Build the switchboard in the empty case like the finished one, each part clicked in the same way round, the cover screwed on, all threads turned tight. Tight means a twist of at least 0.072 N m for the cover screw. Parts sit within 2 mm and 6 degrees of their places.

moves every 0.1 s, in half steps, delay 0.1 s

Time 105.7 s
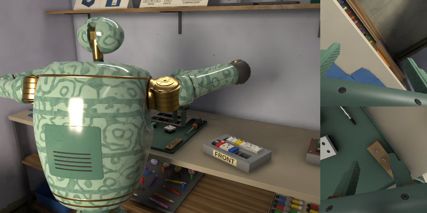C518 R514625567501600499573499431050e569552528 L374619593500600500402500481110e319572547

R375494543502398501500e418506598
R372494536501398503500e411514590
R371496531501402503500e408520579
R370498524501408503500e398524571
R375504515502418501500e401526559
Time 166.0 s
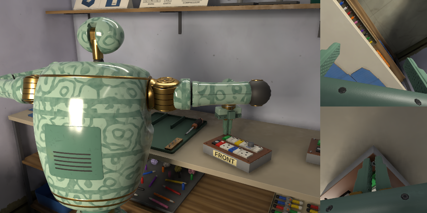C518 R577635557500600500600500502008e583565486 L374619593500600500402500481110e319572547

R498500499500608500500
R498500499500608500500
R498500499500612500500
R498500499500610500500
R498500499500610500500
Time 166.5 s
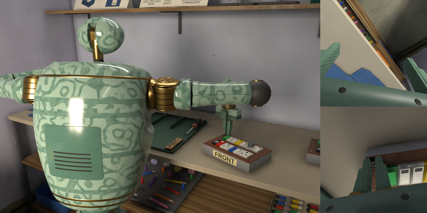C518 R577635557500600500553500415008e583565486 L374619593500600500402500481110e319572547

R497500501499610502500e502492501
R497500501499608502500
R497500501500610500500
R497500501500610500500
R497500501500612500500
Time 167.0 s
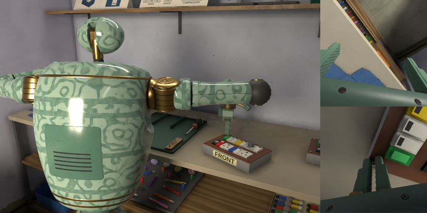C518 R577635557500600500453500412008e583565486 L374619593500600500402500481110e319572547

R496500503502610501500
R496500503502610501500
R498500503500608500500
R498500503500610500500
R498500503502610501500e502492501
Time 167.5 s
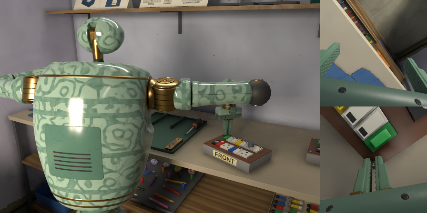C518 R577635557500600499400500495008e583565486 L374618593500600500402500481110e319572547

R498500503502612501500
R500500504502610501500
R500500504500610500500
R501500503501610498500
R501500503503610499500
